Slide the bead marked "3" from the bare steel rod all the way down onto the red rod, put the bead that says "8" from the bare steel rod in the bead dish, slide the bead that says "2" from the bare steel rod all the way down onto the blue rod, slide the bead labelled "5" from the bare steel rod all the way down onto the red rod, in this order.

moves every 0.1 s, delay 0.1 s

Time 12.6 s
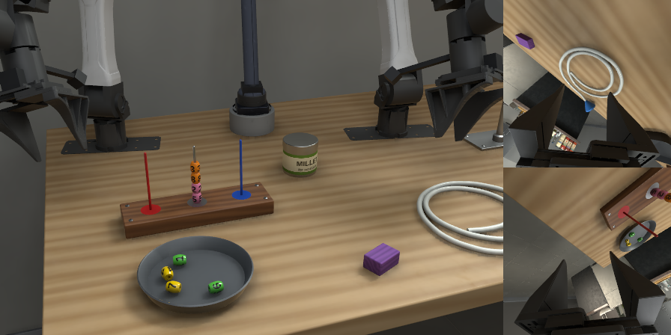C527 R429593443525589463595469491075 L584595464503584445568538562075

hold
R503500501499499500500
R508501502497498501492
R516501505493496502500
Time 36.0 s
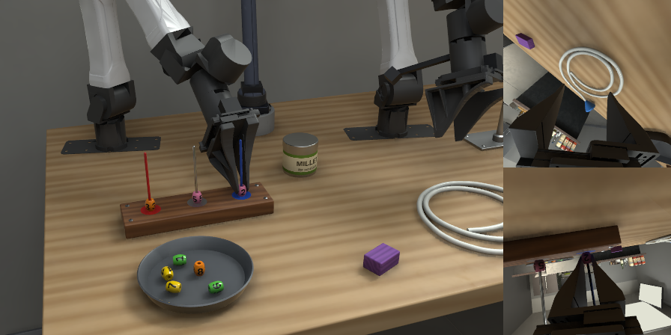C527 R497614449536561430590495543015 L584595464503584445568538562075

hold
hold
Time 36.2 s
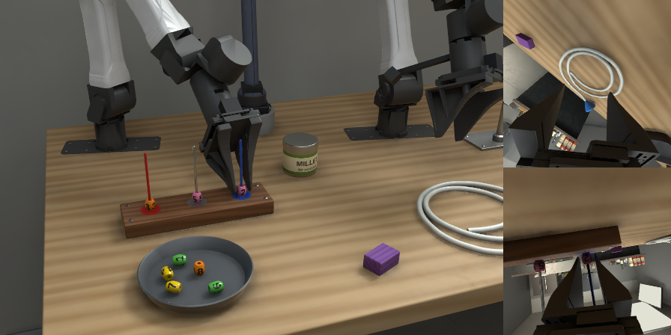C527 R496614448536562430590496543034 L584595464503584445568538562075

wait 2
R496501506
R492499512
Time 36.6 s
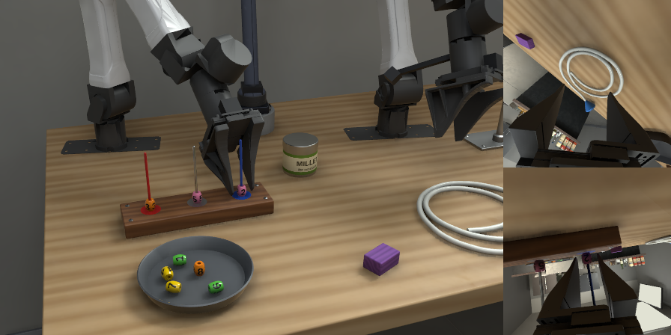C527 R496614448536562430590496543034 L584595464503584445568538562075

R483496516
R477494515
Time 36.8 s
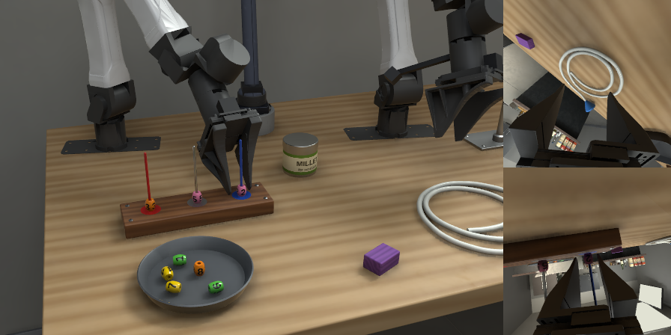C527 R495614451536562430590496543034 L584595464503584445568538562075

R467493506
R462495496501499500500
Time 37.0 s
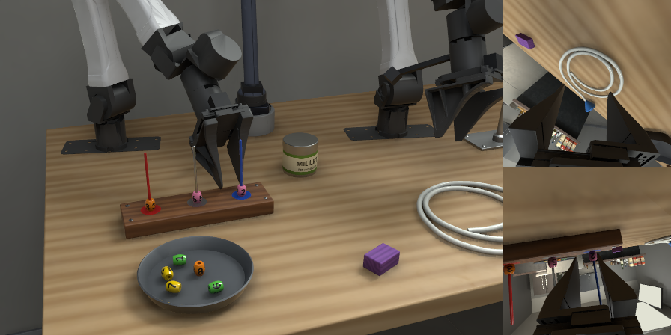C527 R490613453536562430590496543034 L584595464503584445568538562075

R465498487
R475501485501499500500
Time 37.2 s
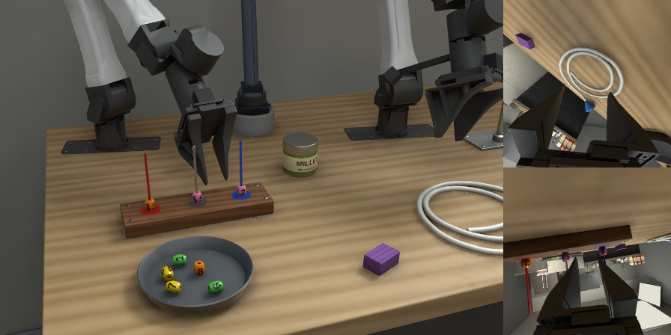C527 R483612452536562430590496543034 L584595464503584445568538562075

R489504483500499499500
R500505482
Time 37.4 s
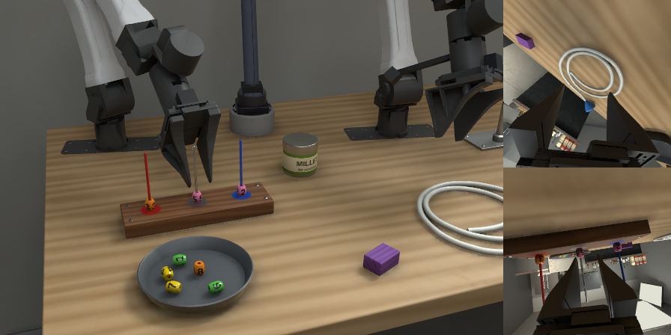C527 R478612449537562431590495544034 L584595464503584445568538562075

R504506485
R505504488
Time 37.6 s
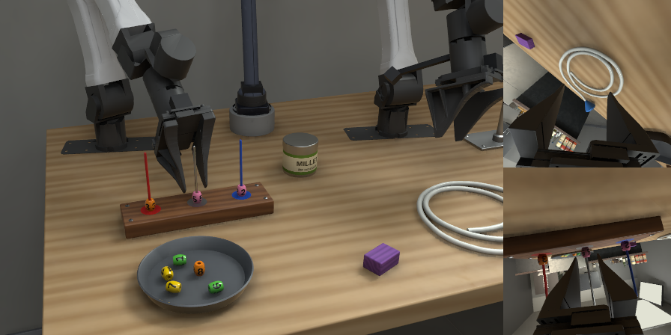C527 R478612445538561430590495544034 L584595464503584445568538562075

R504501492
hold
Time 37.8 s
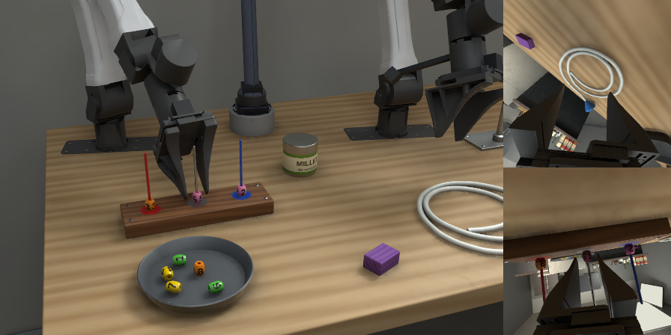C527 R479614444537562431590495544034 L584595464503584445568538562075

R501499498499500500500
R500499499
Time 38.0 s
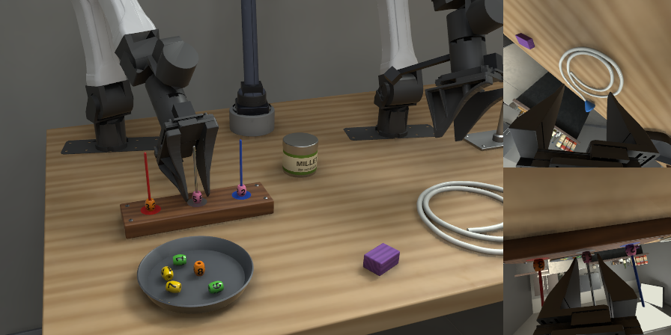C527 R479614443537562431590495544034 L584595464503584445568538562075

hold
R501500499500500500500
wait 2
R500499499499500500477
R500499499
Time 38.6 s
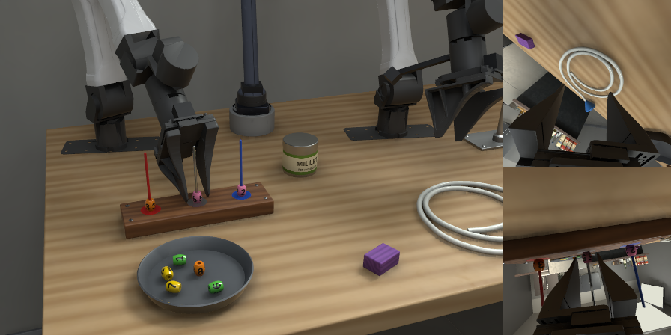C527 R479614443537562431590495543034 L584595464503584445568538562075

hold
R500500500500500500500
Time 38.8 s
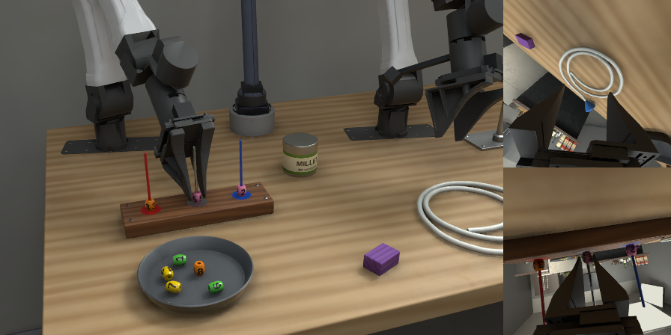C527 R479614443537562430590495543015 L584595464503584445568538562075

R500498500
R501489500500500500495
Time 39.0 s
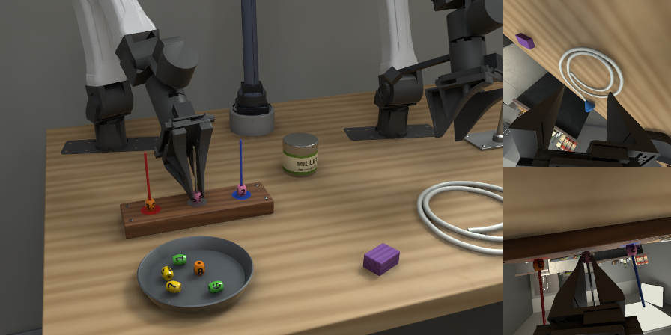C527 R479614443537562431590495543015 L584595464503584445568538562075

R501478499
R500463498499501500500
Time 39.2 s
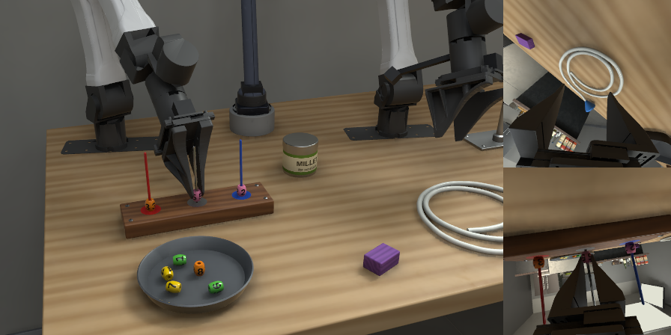C527 R479612443537562431590495543015 L584595464503584445568538562075

R500452500
R499447499
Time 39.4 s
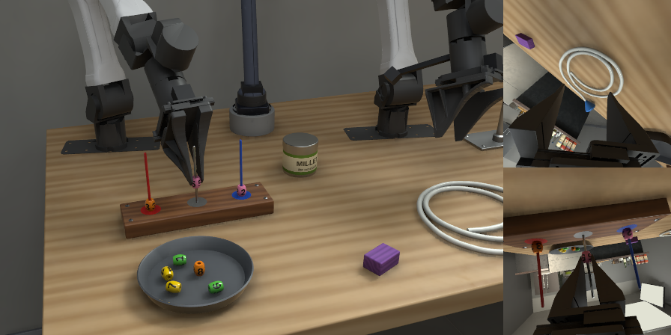C527 R479605443537562431590495543015 L584595464503584445568538562075

R498448499
R492457498500500500500
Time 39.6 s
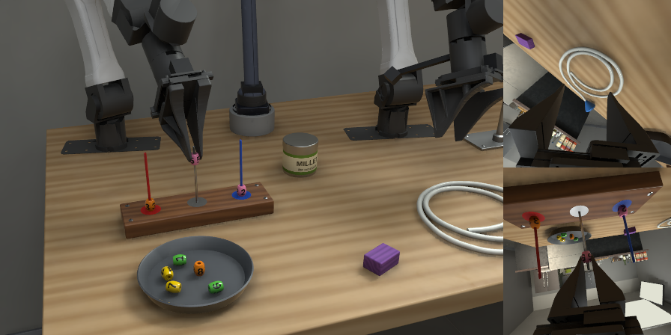C527 R479594443537562430590495543015 L584595464503584445568538562075

R483468496
R468484492501500500500
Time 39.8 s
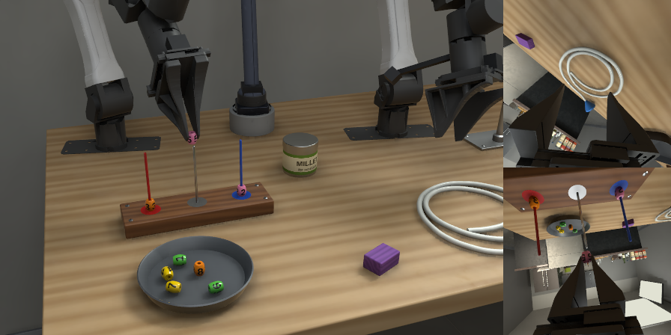C527 R477587442537562430590495543015 L584595464503584445568538562075

R460496490
R465503490
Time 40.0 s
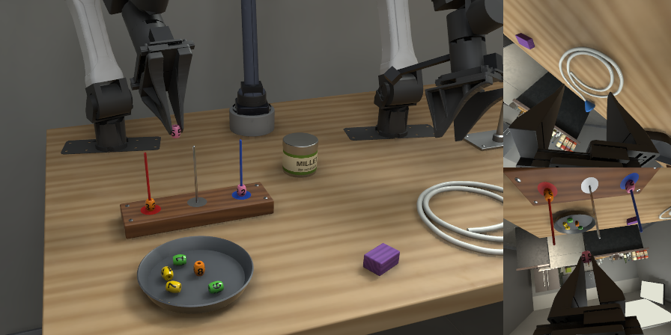C527 R470585440536563431590495543015 L584595464503584445568538562075

R477507493499499499500
R488510497
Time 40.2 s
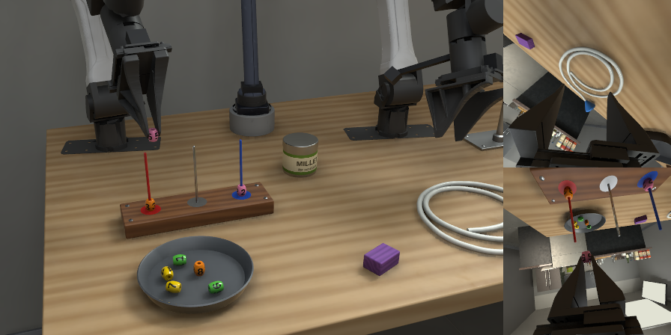C527 R464585438537562431590495543015 L584595464503584445568538562075

R495509500
R498505500
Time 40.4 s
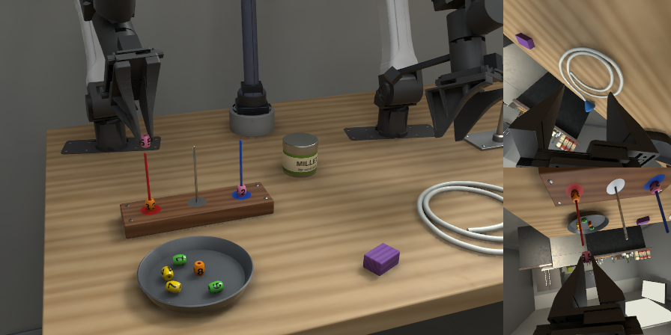C527 R462587438537562431590494543015 L584595464503584445568538562075

hold
hold
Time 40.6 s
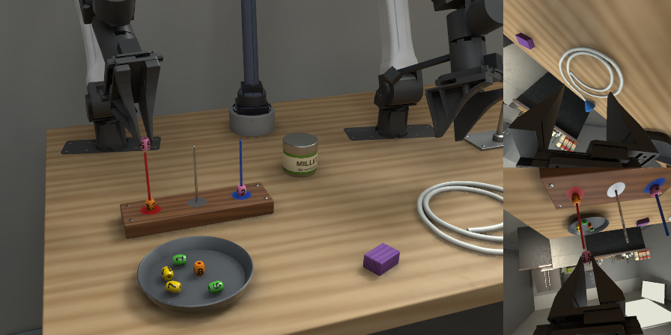C527 R462588438537562431590494543015 L584595464503584445568538562075

R499499499500501500500
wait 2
R500501499499499500500
R500502499498499501500
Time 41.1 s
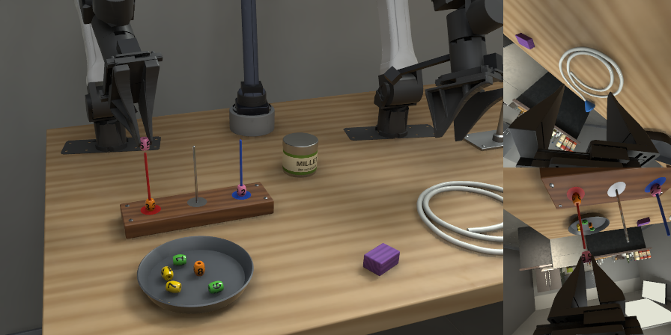C527 R461588438537562431590494543015 L584595464503584445568538562075

R499505499499499501500
R498507500
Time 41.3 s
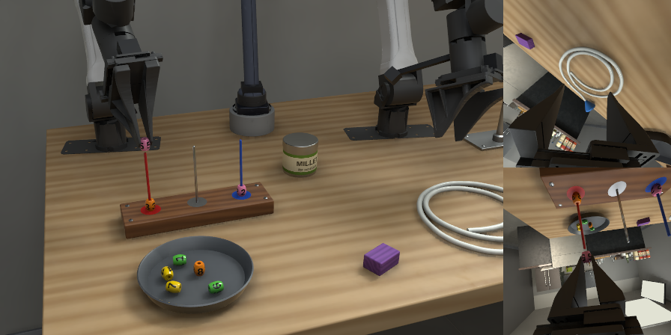C527 R462588437537561430590495544015 L584595464503584445568538562075

R500507500
R500507500
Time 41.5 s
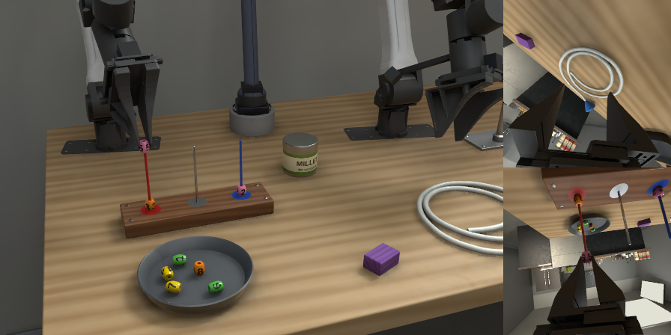C527 R461590437537562430590495544015 L584595464503584445568538562075

R499509501501500501500
R499509501
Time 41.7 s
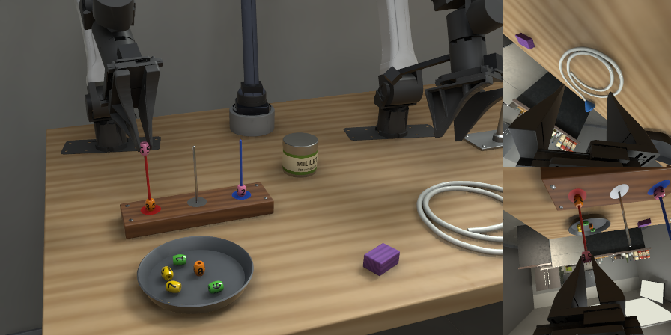C527 R461590437537561430590495544015 L584595464503584445568538562075

hold
hold
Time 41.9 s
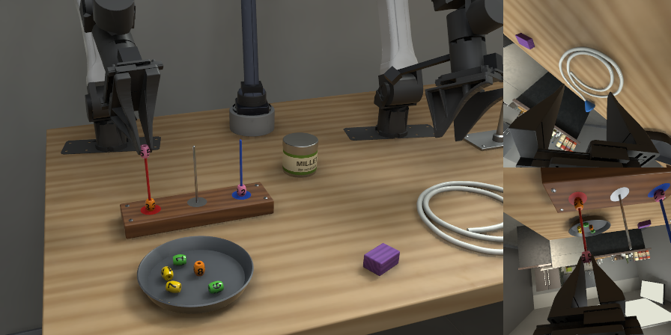C527 R462592437537562430590496544015 L584595464503584445568538562075

hold
R499510501
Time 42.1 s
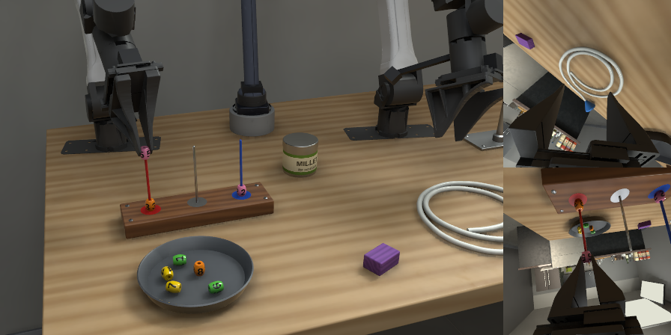C527 R461592437537562430590496544015 L584595464503584445568538562075

R500518500500500500500
R499528500501501499500
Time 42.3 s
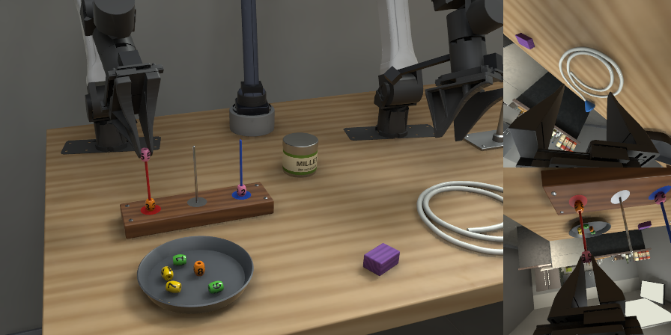C527 R462594437537562430590495544015 L584595464503584445568538562075

R500533500
R500533501
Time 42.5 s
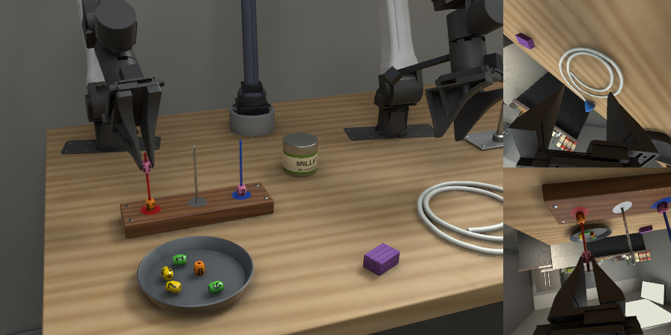C527 R462599437537562431590495543015 L584595464503584445568538562075

R500528500501500499500
R500520500
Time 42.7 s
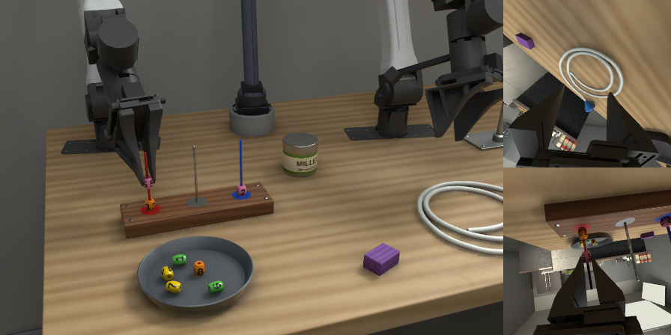C527 R462606437537562431590494543015 L584595464503584445568538562075

R500515500
hold
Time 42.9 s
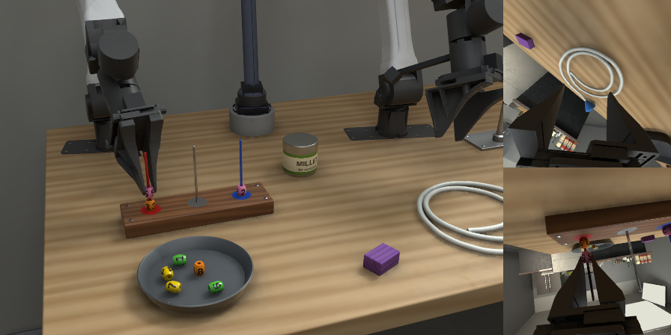C527 R462609437537562431590494543015 L584595464503584445568538562075

R500504501500500500519
R500503501
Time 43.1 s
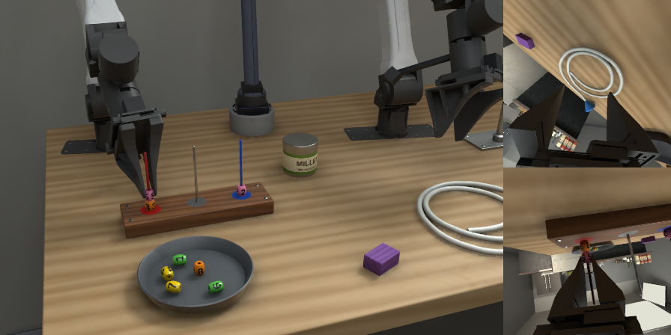C527 R462610437538562431590494544015 L584595464503584445568538562075

hold
hold
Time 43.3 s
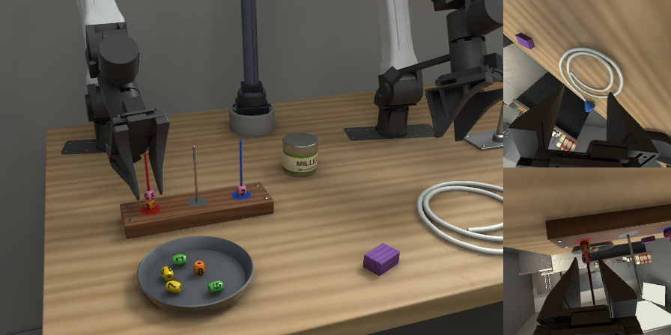C527 R462610437538562431590494544034 L584595464503584445568538562075

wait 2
R497499506
R493494513
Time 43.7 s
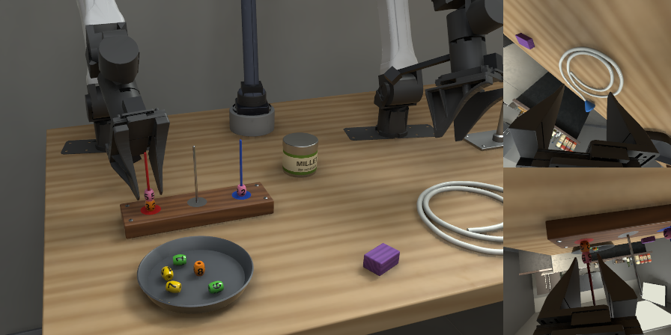C527 R462610437538562431590494543034 L584595464503584445568538562075

R490481520
R488468522499500500506
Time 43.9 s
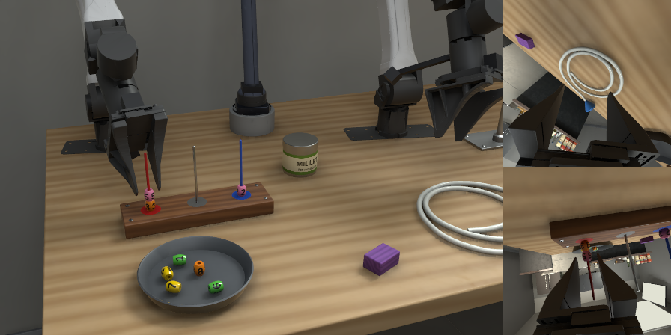C527 R460608440537562431590494543034 L584595464503584445568538562075

R489456521
R492450516500499500508
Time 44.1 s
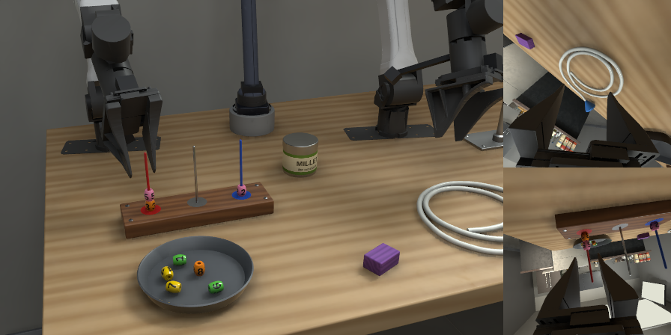C527 R458601445537561431590494543040 L584595464503584445568538562075

R494452512
R496460510500500500500
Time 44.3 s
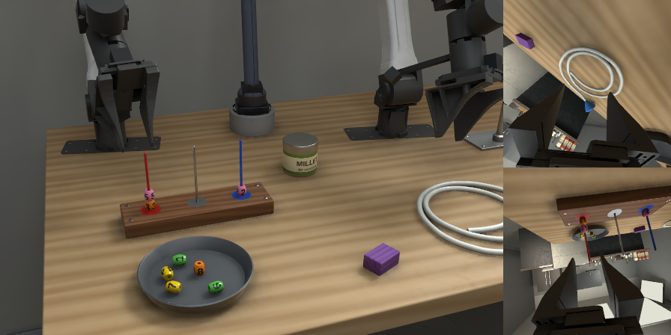C527 R456591447538561431590494544044 L584595464503584445568538562075

R497472508
R497481504
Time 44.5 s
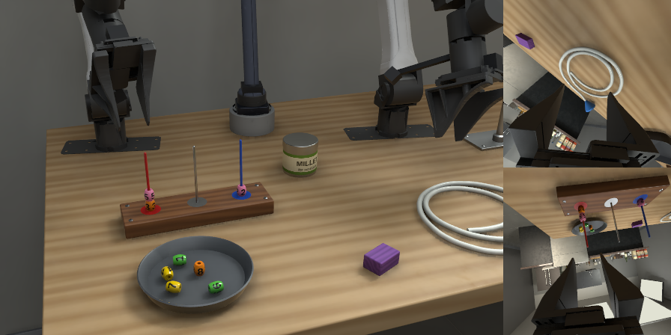C527 R455584449538562431590494544044 L584595464503584445568538562075

R499490502
R500494501
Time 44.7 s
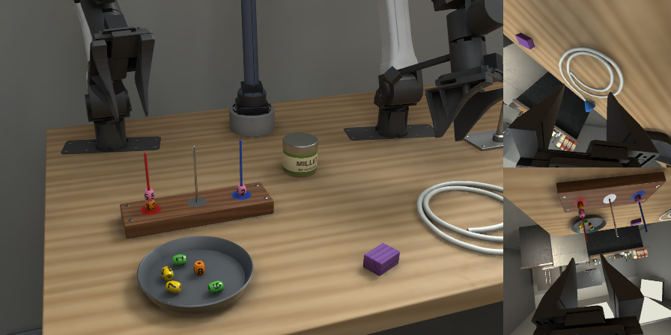C527 R455582450538562431590494544044 L584595464503584445568538562075

hold
hold
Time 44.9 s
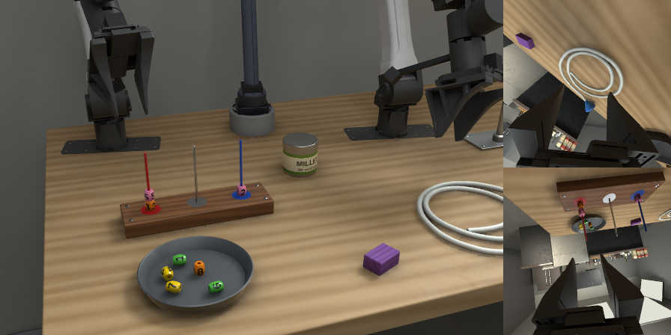C527 R455581450538562431590494544044 L584595464503584445568538562075

hold
hold
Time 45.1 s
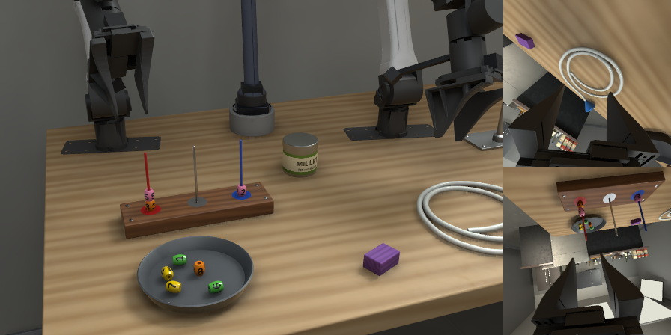C527 R455581450538562431590494544044 L584595464503584445568538562075

hold
hold
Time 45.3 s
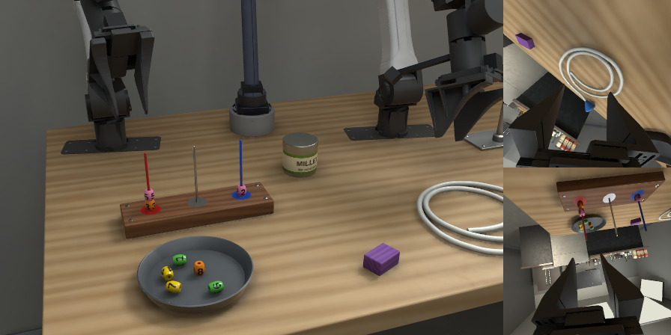C527 R455581450538562431590494544044 L584595464503584445568538562075

hold
hold
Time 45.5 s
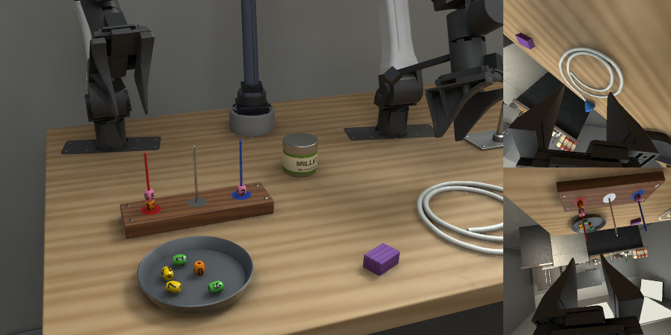C527 R455581450538562431590494544044 L584595464503584445568538562075

done
